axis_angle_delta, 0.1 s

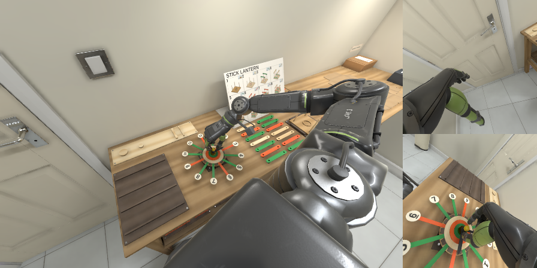R 344 -353 75, 1 1 -100, 39 92 1, 13, tips 15 27 125, 15 66 125, 7 44 69, -10 41 61, -21 40 56. L 324 493 344, 0 0 -100, -100 0 0, 96, tips 15 12 123, 21 -106 124, 4 -106 125, -13 -107 122, -28 -104 102. Base. Head -41 48. Camera 80 -52 607, 50 -44 -74, -66 -75 0

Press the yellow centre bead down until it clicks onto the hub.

right position: 0.0 0.0 0.0; gripper: 1.2; thumb: 0.0 0.1 0.0; index: 0.0 -0.1 0.0; middle: 0.0 0.0 0.2; ring: 0.0 -0.1 0.2; little: 0.0 0.0 0.3
left rotation: -0.70 0.71 0.00 0.1
base: 0.0 0.0 0.0
